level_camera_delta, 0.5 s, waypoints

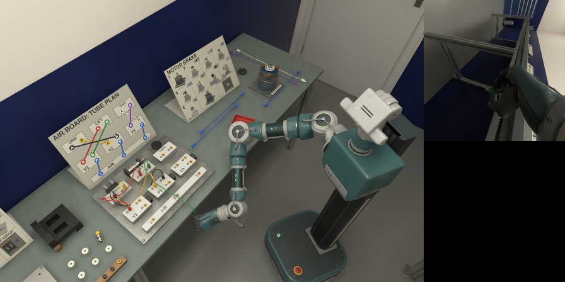R -68 1366 614, -65 57 50, -58 5 -81, 1, tips 18 34 107, 20 56 109, 6 44 69, -10 40 61, -21 40 55. Base. Camera 2100, 0 79 62, 100 0 0

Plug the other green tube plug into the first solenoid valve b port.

R534426459499495501499t502516491i502484489m500500495r500501495l500501497 B500500500
